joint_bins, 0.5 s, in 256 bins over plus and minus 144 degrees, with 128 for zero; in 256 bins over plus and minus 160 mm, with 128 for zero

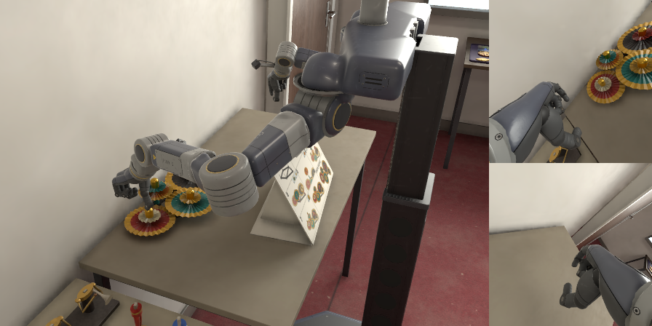R joints 86 59 -85 101 26 -86 67, 438 -479 1001, -1 1 -100, 53 -85 -1, 22, tips 17 21 106, 17 73 107, 7 43 74, -10 40 66, -21 39 60. L joints 69 80 -102 92 75 -41 8, 529 296 992, 0 0 -100, -94 34 0, 40, tips 15 -9 116, 15 -85 117, 6 -43 74, -10 -40 66, -21 -39 60. Torso joints 684. Base. Camera -148 1166 1735, 34 -79 -50, -92 -40 0

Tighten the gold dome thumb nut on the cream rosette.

128 128 128 128 128 128 128 59 128 128 128 128 128 128 128 128 128 128 128 128 128 128 128 133 130 128 130 131 127 127 107 128 128 128 128 128 128 128 128 128 128 128 128 128 128 128 128 128 128 128
